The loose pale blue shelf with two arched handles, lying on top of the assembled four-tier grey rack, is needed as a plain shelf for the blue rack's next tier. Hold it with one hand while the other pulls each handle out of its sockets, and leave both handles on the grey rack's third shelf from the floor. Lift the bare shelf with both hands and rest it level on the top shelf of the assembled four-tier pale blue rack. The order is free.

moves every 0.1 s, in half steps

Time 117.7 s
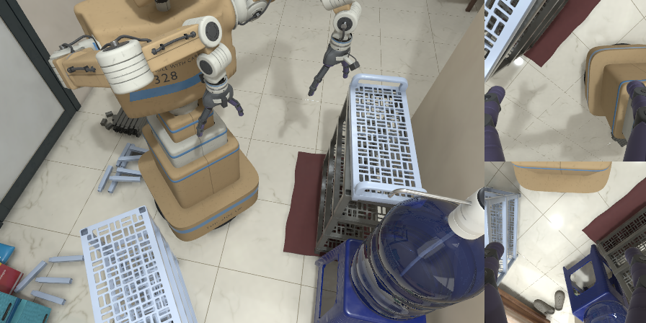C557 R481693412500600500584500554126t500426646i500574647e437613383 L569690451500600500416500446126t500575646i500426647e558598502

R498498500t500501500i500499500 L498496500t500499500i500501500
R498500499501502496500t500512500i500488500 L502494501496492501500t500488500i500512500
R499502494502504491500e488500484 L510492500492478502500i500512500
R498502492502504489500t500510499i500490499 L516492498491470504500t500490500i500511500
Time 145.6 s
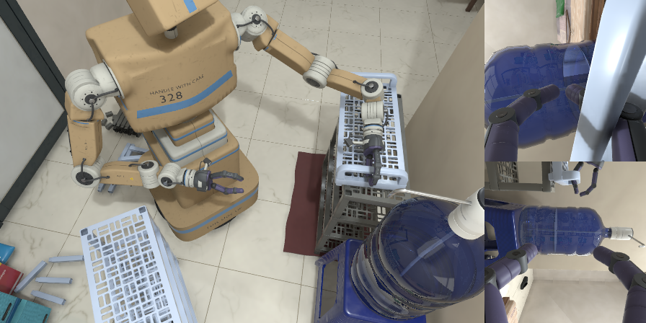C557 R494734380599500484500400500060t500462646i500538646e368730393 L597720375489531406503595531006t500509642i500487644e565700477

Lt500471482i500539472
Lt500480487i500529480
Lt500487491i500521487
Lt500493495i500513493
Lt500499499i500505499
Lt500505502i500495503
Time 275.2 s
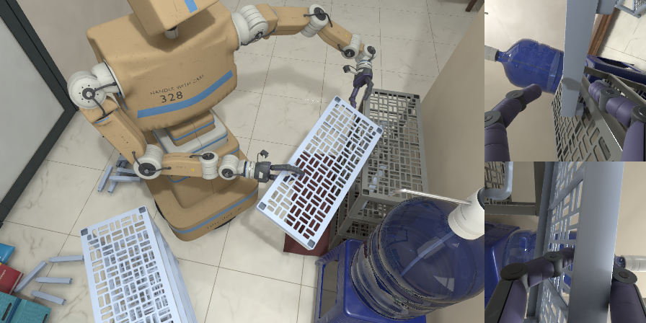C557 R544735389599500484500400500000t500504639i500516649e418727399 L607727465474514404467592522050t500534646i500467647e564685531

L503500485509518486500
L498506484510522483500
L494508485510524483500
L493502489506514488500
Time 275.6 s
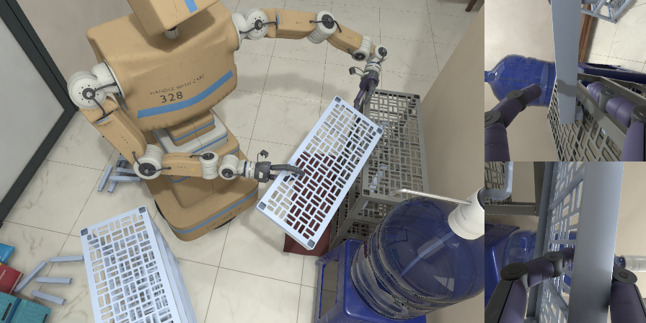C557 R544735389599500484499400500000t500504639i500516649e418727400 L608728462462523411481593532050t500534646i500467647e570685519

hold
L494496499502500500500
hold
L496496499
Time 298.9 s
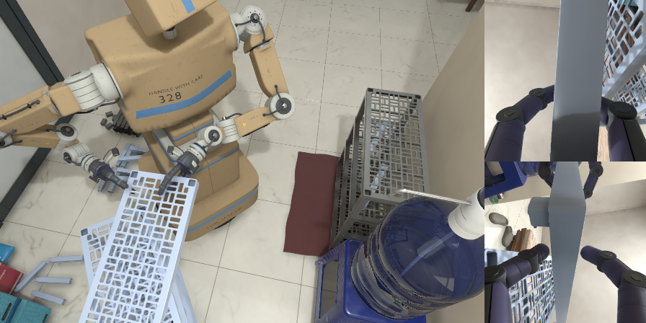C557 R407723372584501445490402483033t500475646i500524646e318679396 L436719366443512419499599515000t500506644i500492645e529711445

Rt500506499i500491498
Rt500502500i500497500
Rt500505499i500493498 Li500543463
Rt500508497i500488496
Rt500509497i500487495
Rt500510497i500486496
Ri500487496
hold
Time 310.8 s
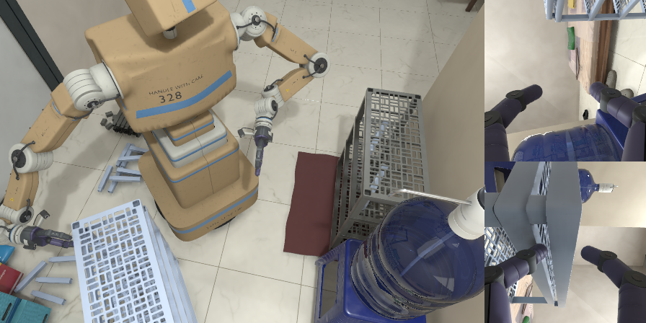C557 R365741336599499487499400499037t500472646i500526646e334707391 L511731395488521403502598521049t500534646i500468646e565705493

R478494511500508500500t500494500i500508500e484494520 L568542546502464500500t500500501i500500501
R476490520500512500500 L569542548502462500500i500498501
R476482530500518500500 L566540546500462500500
R474472537498524500500 L566540546500462500500
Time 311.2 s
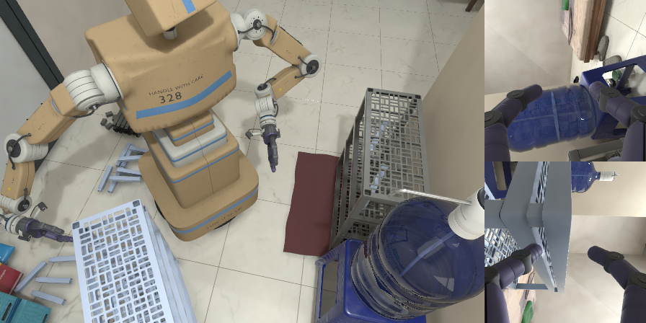C557 R359738341597500476500400499049t500467646i500532646e328704400 L526740404513522403496597522050t500534646i500467647e559712503

R473466543498528500500 L566542544500462500500e461534536
R475464545500528498500 L568544544500462500500e453534546
R484476530499518496500 L570546545500464500500e455528552
L572548547502468500500e462522548
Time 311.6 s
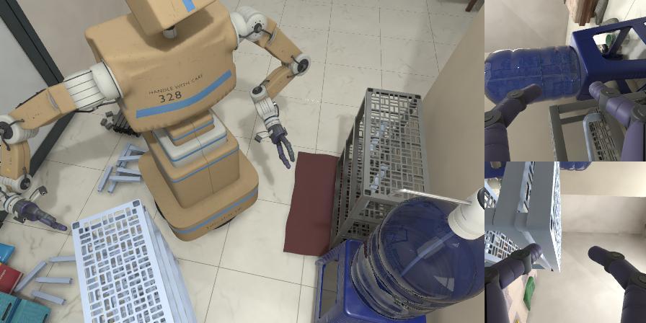C557 R355733347592500461500400499049t500467646i500533646e321696412 L540749413535523409491597521051t500534646i500467647e551718512

R502496501 L574552546502470500500e466516541
L574554546500472500500e472510531
R500496502 L574556546500474500500e478508520
L574556546502474501500e475512516
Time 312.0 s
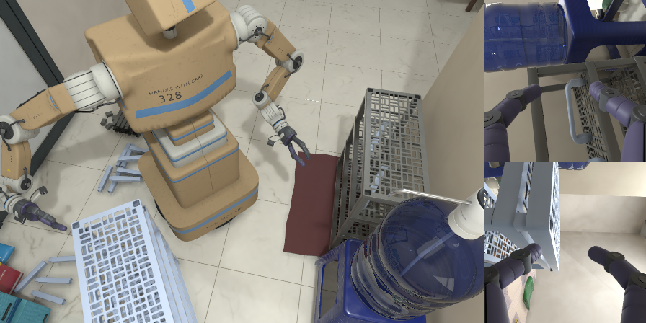C557 R355733347592499461499400499049t500467646i500533646e321696413 L558763424554523419487597519051t500534646i500467647e545720519

L574556546502472501500
L574556544502472501500
L574556544502474500500
L572554545502474500500
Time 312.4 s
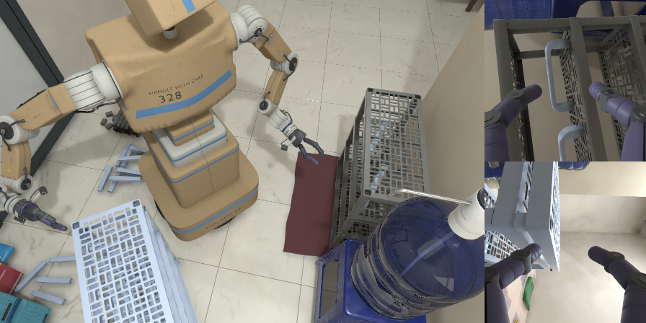C557 R355733347592499461499400499049t500467646i500533646e321697413 L575775434569524432483597517051t500534646i500467647e540723520

L574554546502474501500
L576556544500474502500
L574552536500474502500
L576548525502474501500
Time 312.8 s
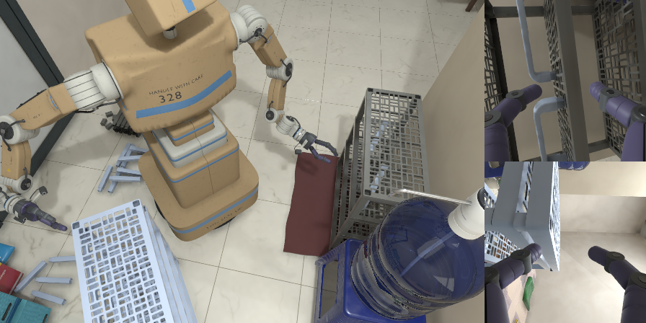C557 R355733347592499461499400499049t500467646i500533646e321697413 L592787443580524446480597513051t500534646i500467647e535727515

L578544510502476501500
L574536499502480501500
L544520496
L516506496500496502500
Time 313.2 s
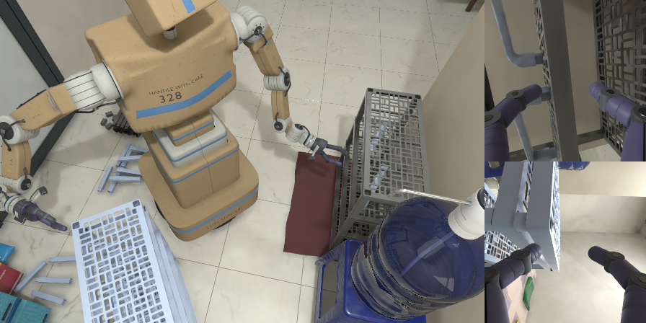C557 R355733347592499461499400499049t500467646i500533646e321697413 L604794444586525455478597512051t500534646i500467647e532731503

hold
hold
hold
hold
L500498498
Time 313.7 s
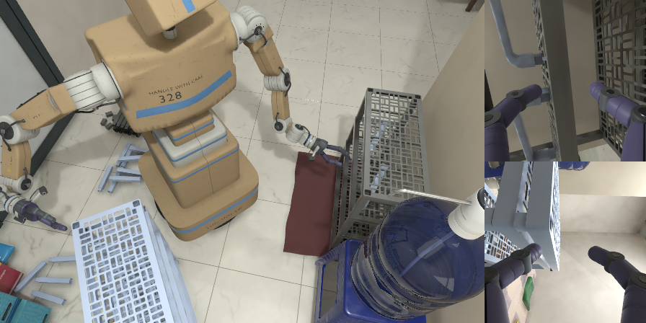C557 R355733347592499461499400499049t500467646i500533646e321697413 L604794444586525456478597512051t500534646i500467647e532731502

hold
L500498498
hold
hold
hold
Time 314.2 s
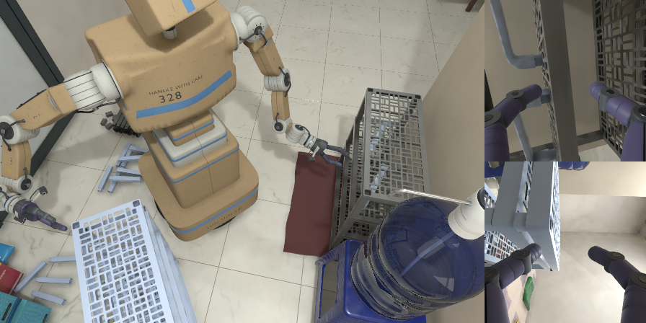C557 R355733347592499461499400499049t500467646i500533646e321697413 L604794443586525456478597512051t500534646i500467647e532731502

L518500498
L536504494t500499500i500501500
L537504491t500494499i500507499
L533500492t500499500i500501500
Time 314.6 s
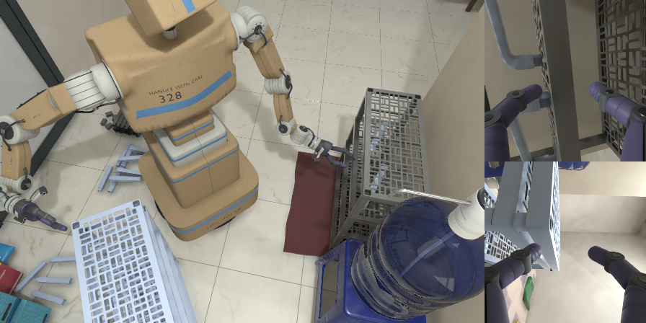C557 R355733347592499461499400499049t500467646i500533646e321697413 L610795442586525456478597512047t500532646i500469647e533731497

L531498493t500499500i500501500
L526500496
L516500498i500499500
hold
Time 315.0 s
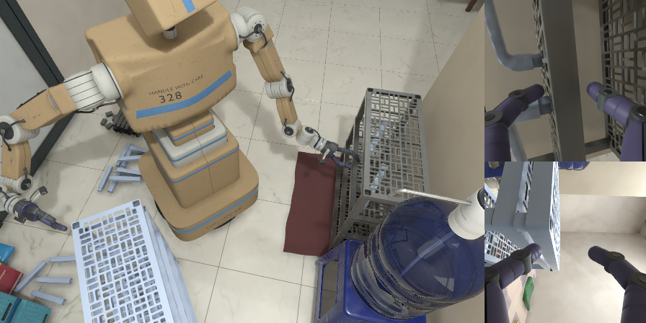C557 R355733347592499461499400499049t500467646i500533646e321697413 L615795441586525455478597512045t500531646i500470647e534731492

hold
hold
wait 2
L499498504
hold
